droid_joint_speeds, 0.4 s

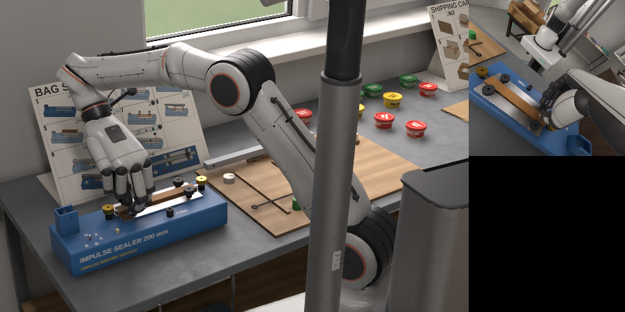R joints -30 40 67 -45 140 142, 511 276 103, 0 -1 -100, -97 -25 0, 12, tips 20 50 176, 34 83 177, 9 83 177, -14 61 79, -31 59 72. Torso joints 389. Base. Camera -729 631 887, 80 -39 -47, -43 -90 1

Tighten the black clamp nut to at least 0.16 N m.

[0.15, -0.09, 0.15, 0.59, -0.37, 0.83, 0.91, -0.010, -0.033, 0.009, 0.005, 0.022, 0.007, 0.000, 0.011, 0.003, 0.000, 0.000, 0.000, 0.000, 0.000, 0.000, 0.000, 0.000, 0.000, 0.000]
